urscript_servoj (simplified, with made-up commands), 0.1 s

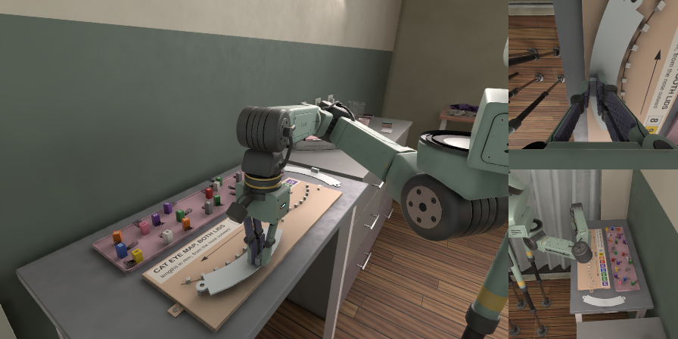R joints 39 97 -71 137 -71 97 10, 490 161 39, 0 0 -100, 100 2 0, 10. Torso joints 555. Base. Camera 243 509 391, 56 -74 -38, -79 -61 1
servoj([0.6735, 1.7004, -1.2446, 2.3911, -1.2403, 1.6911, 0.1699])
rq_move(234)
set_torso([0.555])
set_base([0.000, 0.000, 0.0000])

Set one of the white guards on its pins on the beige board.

servoj([0.6680, 1.6994, -1.2522, 2.3801, -1.2483, 1.6904, 0.1635])
rq_move(254)
